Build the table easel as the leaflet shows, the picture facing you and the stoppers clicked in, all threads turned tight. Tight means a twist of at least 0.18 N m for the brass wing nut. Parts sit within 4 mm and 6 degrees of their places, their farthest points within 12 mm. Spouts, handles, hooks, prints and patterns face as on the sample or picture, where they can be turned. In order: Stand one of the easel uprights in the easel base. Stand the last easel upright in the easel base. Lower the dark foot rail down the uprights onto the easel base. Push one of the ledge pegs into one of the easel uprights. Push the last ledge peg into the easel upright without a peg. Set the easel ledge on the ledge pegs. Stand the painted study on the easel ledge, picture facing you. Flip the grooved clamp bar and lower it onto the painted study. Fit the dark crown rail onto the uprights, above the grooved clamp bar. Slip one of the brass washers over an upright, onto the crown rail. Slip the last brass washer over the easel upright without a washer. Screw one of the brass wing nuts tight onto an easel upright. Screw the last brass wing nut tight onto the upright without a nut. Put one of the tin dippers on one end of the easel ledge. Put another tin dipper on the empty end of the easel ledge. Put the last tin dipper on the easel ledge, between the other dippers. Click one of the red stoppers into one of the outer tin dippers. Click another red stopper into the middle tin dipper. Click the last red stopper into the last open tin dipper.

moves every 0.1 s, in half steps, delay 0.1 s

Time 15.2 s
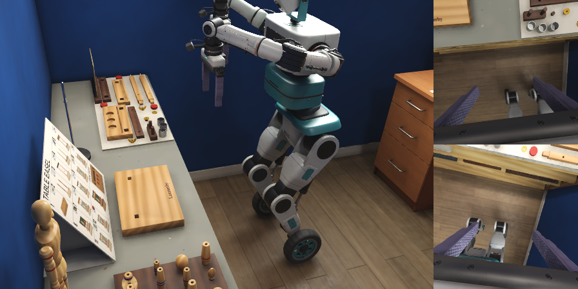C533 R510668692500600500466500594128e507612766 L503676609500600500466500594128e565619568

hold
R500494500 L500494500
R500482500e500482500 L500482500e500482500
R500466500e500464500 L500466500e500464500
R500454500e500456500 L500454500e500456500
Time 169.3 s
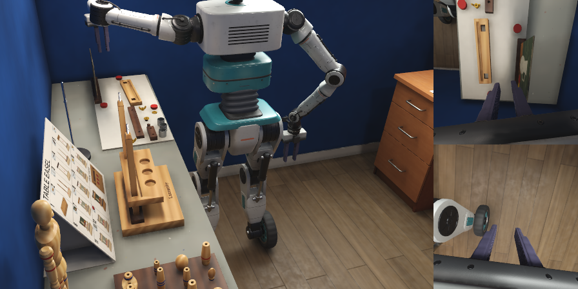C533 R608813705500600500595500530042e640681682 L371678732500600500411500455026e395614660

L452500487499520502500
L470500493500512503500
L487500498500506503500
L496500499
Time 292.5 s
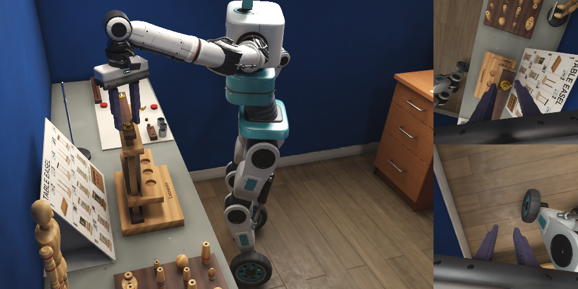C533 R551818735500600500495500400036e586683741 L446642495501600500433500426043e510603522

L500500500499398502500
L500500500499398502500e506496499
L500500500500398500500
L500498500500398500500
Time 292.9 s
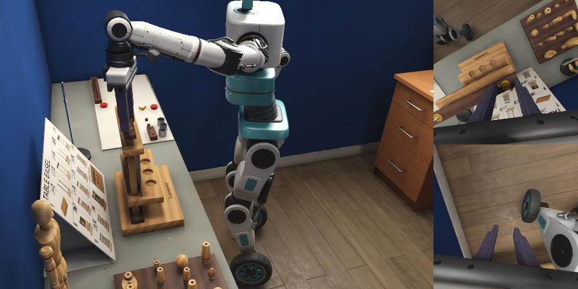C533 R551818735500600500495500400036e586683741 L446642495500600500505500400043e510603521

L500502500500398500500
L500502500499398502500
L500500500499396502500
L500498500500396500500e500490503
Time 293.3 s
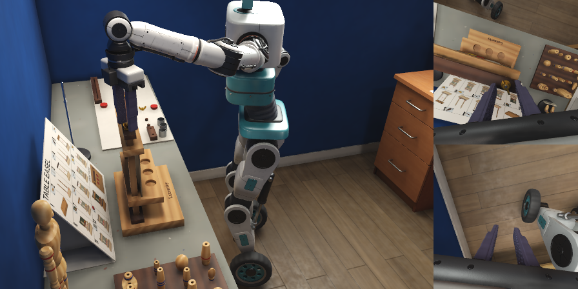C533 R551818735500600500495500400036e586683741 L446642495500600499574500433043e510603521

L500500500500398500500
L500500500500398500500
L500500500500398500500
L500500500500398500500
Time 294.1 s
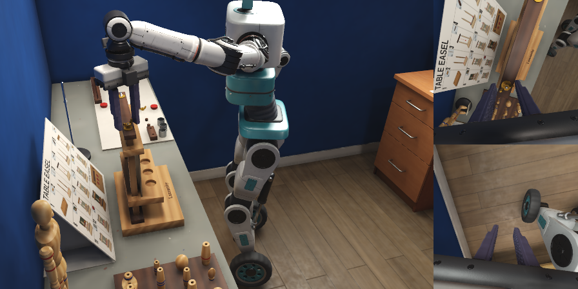C533 R551818735500600500495500400036e586683741 L445642495500600500566500575043e510603522

L500500500500408500500
L500500500500428500500
L500500500500454500500
L500500500500478500500
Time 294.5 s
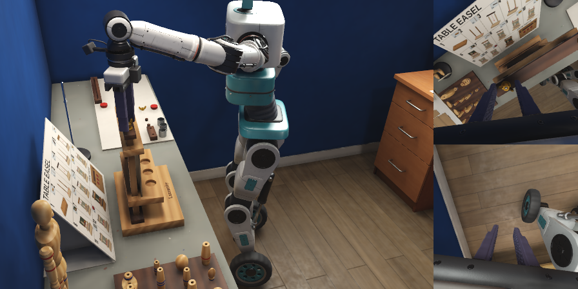C533 R551818735500600500495500400036e586683741 L446642495500600500510500599043e510602522

hold
hold
L500500500500502500460
L500500500500502500460
L500500500500500500460
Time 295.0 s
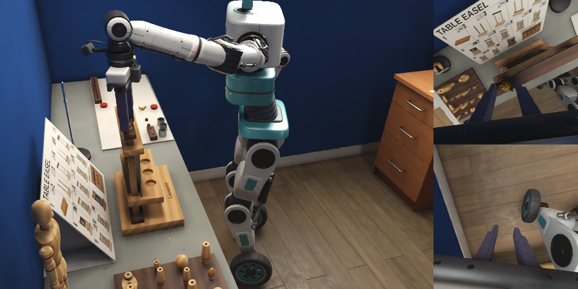C533 R551818735500600500495500400036e586683741 L445642495500600500505500600043e510602522

hold
L500500500500500500460
hold
hold
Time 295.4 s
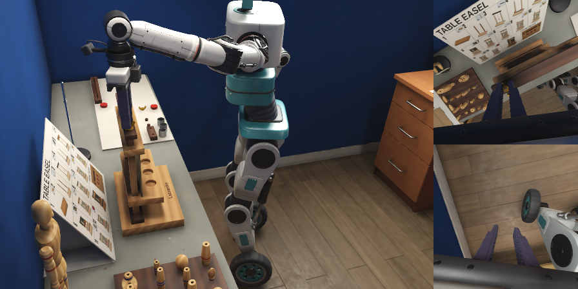C533 R551818735500600500495500400036e586683741 L446642495500600500505500600013e510602522

hold
L500500500500514500500
L500500500500536500500
L500500500500562500500
L501500498500584500500
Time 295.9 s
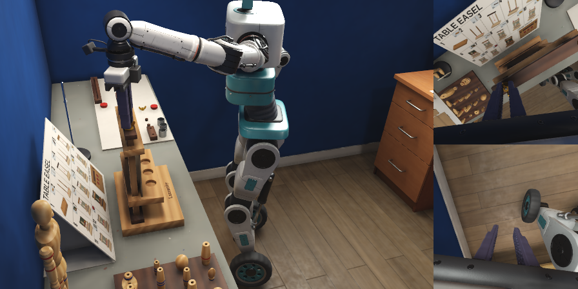C533 R551818735500600500495500400036e586683741 L446642495500600500518500598013e510602522

L501500498500598500500
L500500500500602500500e502496501
L500500500500602500500
L500500500500602500500
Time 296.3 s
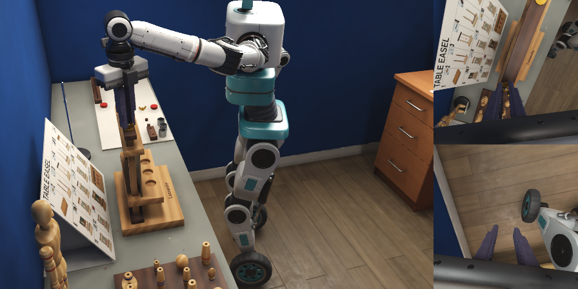C533 R551818735500600500495500400036e586684741 L446642495500600500578500563013e510602522

L498500499500604500500
L498500499500604500500
L500500500500602500500
L500500500500602500500
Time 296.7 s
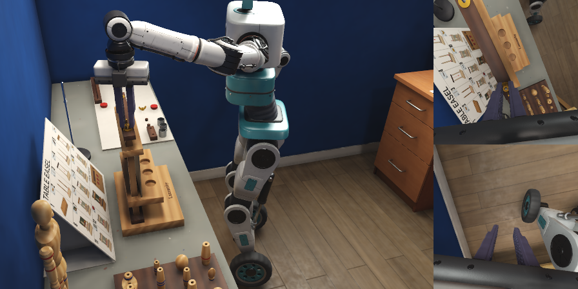C533 R551818735500600500495500400036e586684741 L446642495500600500599500489013e510603522

L500500500500604500500e503496500
L500500500500604500500
L499500502501602498500
L497500500501602498500
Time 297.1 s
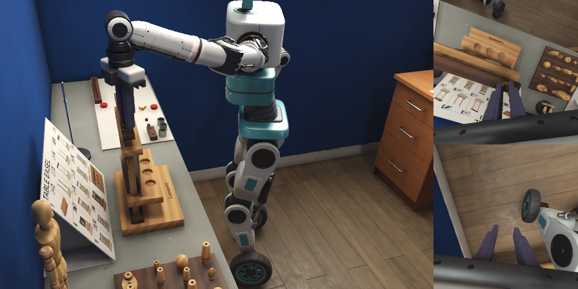C533 R551818735500600500495500400036e586683741 L446642495500600499563500422013e510603521

L499500502500604500500
L500500500500604500500
L500500500500602500500e503496500
L499500502501602498500
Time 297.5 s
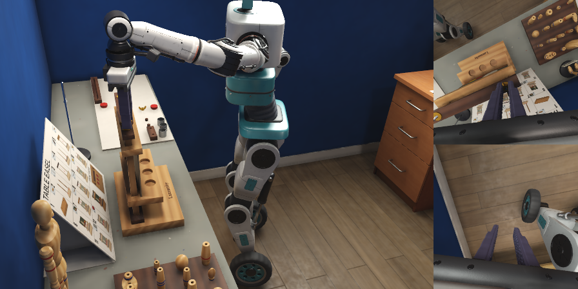C533 R551818735500600500495500400036e586683741 L446642495500600499489499401013e510603521

L499500502501604498500
L499500502501604498500
L502500501501602498500
L502500501501602498500
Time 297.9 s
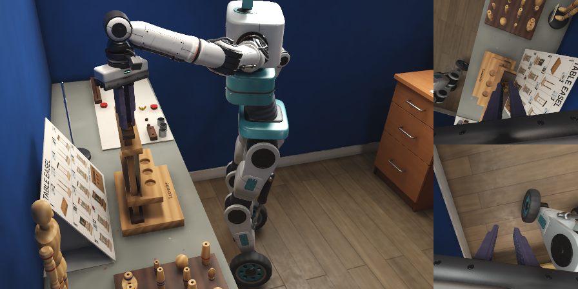C533 R551818735500600500495500400036e586683741 L445642494500600499422500438013e510603521

L502500501501602498500
L502500501501602498500e500494503
L502500501501604498500
L502500501501604498500
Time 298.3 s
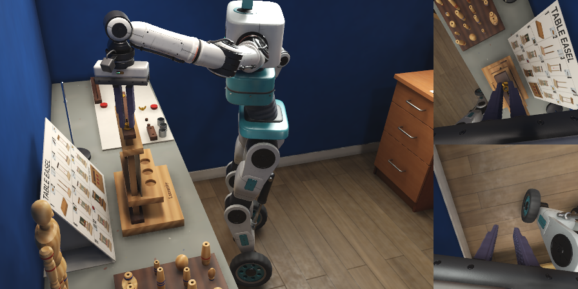C533 R551818735500600500495500400036e586684741 L446642495500600499401500511013e510603521

L500500500501592498500
L500500500501572498500
L502498501500548500500
L502498501500522500500
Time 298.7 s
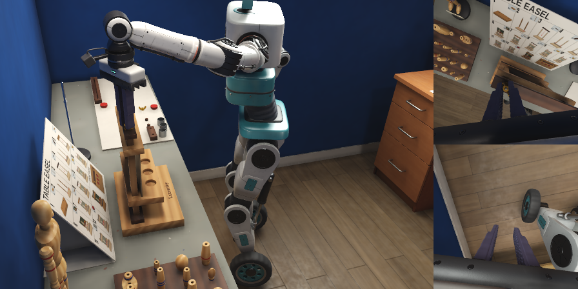C533 R551818735500600500495500400036e586684741 L445642495500600500430500571013e510603521

hold
hold
L500498500500500500530
hold
hold
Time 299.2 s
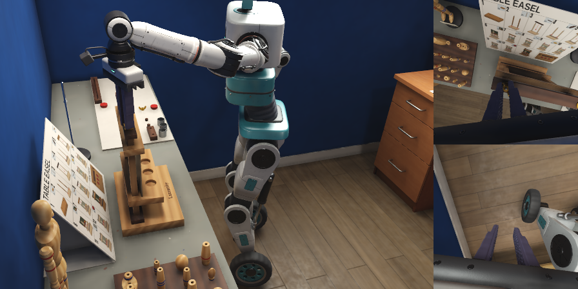C533 R551818735500600500495500400036e586684741 L446642495500600500437500578013e510604521

L500500500
hold
hold
L500500500501496498500
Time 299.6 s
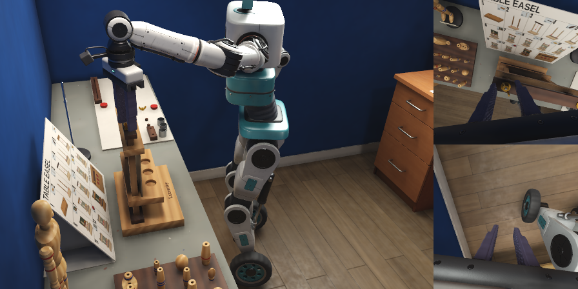C533 R551818735500600500495500400036e586684741 L446642495500600500437500578043e510604521

L500500500500476500500
L500500500500450500500
L500500500500424500500
L500500500500406500500e502494501
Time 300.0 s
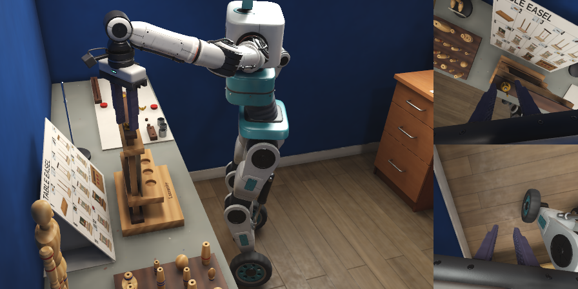C533 R551818735500600500495500400036e586684741 L446642495500600500419500558043e510604521

L500500500500400500500
L500500500500398500500
L500502500500398500500
L500500500500398500500
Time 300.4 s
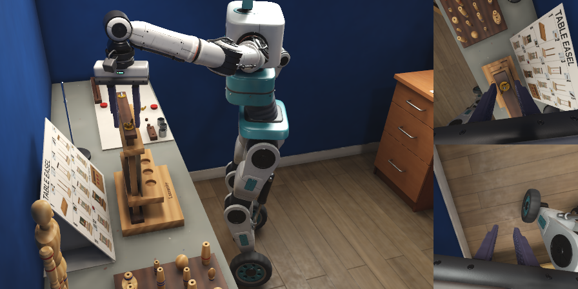C533 R551818735500600500495500400036e586684741 L446642495500600500400500495043e510603522

L502500501500398500500
L500500500500398500500e504496501
L500500500500398500500
L500498500499396502500
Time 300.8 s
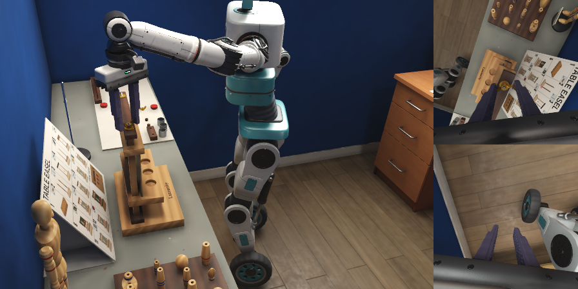C533 R551818735500600500495500400036e586683741 L446642495500600500440500420043e510603521

L500500500500396500500
L500500500500398500500
L500500500500398500500
L500500500500398500500e502496501
